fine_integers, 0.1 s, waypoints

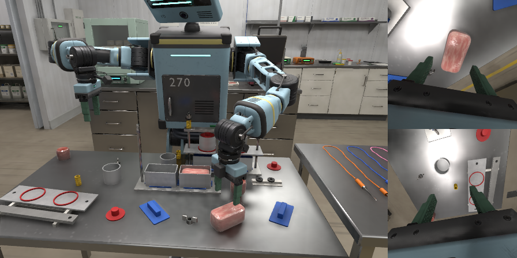R 372 -341 308, 0 0 -100, 100 1 0, 69. L 547 153 112, 0 0 -100, 79 62 0, 78. Base. Camera 1234 103 587, -93 -7 -35, -8 100 0
37199,-34064,30785,22139,22283,-35,6950,54679,15296,11190,-13770,-28206,63,7800,0,0,0

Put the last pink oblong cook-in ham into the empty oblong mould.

37178,-33976,30714,22220,22216,3,6950,54871,15608,9757,-14226,-28031,32,7800,27,-52,-1
